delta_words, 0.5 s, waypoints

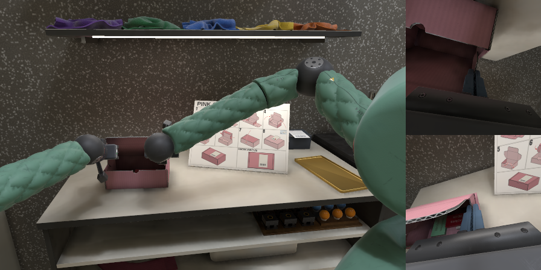R -144 377 917, -7 44 89, 100 2 8, 2. L -346 377 899, -8 45 89, -100 1 -9, 2. Base. Camera 505, 0 32 95, 100 0 0

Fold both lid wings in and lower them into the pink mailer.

R right 27 down 4 near 14 tipnear 6 ccw 16 tipright 5 open 15 L right 14 up 35 near 49 tipnear 8 cw 14 tipleft 16 open 20 B500500499
